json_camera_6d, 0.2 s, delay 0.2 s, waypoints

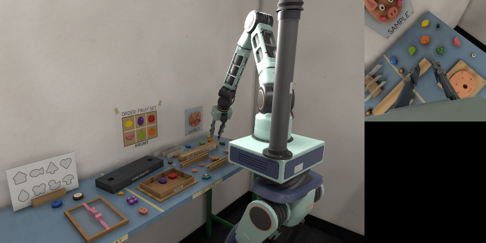R 195 65 1457, -11 74 67, 97 -7 24, 37. Base. Camera 1333, -1 -97 -25
{"arm": {"position": [0.195, 0.065, 1.457], "rotation": [-0.224, -0.670, 0.708, 0.969, -0.073, 0.238], "gripper": 0.037}, "base": [0.000, 0.000, 0.000]}

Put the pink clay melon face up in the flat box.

{"arm": {"position": [0.280, 0.057, 1.536], "rotation": [-0.273, -0.725, 0.633, 0.948, -0.092, 0.304], "gripper": 0.037}, "base": [0.000, 0.000, 0.000]}
